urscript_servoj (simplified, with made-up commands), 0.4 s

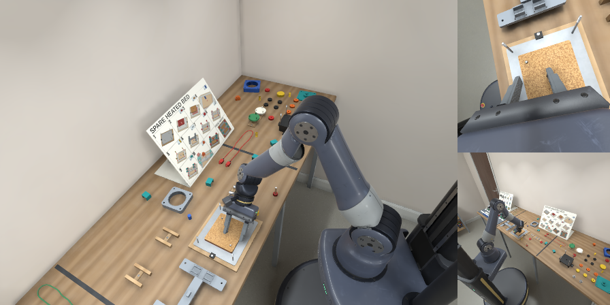R joints 30 42 102 49 50 50, 461 -85 855, 27 51 -82, 89 -46 1, 53. Torso joints 480. Base. Camera 407 430 1753, 7 -71 -70, -100 -4 -6
servoj([0.5267, 0.7277, 1.7827, 0.8532, 0.8674, 0.8711])
rq_move(132)
set_torso([0.480])
set_base([0.000, 0.000, 0.0000])

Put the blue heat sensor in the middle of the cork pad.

servoj([0.5209, 0.6675, 1.7738, 0.8052, 0.9056, 0.9463])
